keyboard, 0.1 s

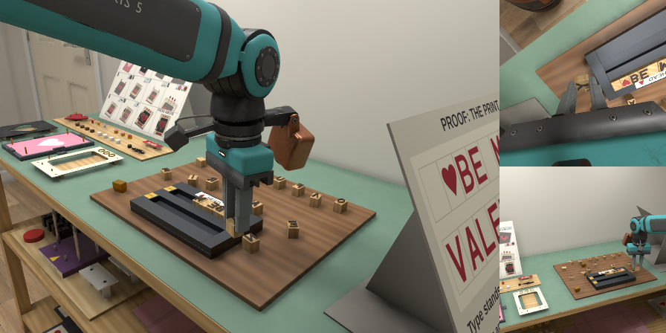R -10 272 475, 1 100 0, -53 0 85, 23. Camera 351, 1 37 93, 100 -3 0

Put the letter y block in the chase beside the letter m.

> a9 w15 q10 x23
